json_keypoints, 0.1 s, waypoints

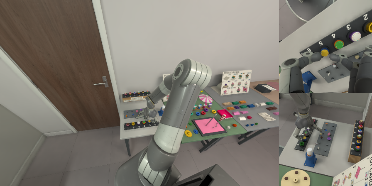R 380 -238 46, 0 0 -100, 85 53 0, 22, tips 0 -24 157, 30 121 160, 0 21 160, -30 121 160. Camera 11 111 826, 64 -41 -66, -54 -84 0
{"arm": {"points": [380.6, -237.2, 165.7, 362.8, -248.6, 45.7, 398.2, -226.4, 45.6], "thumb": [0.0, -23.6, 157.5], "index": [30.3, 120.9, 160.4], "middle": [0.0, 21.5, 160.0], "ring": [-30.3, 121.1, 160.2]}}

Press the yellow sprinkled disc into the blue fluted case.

{"arm": {"points": [379.3, -238.0, 162.9, 366.0, -246.2, 42.8, 392.8, -229.5, 42.9], "thumb": [0.0, -19.0, 157.5], "index": [30.3, 123.8, 157.7], "middle": [0.0, 14.7, 160.0], "ring": [-30.3, 124.6, 156.9]}}
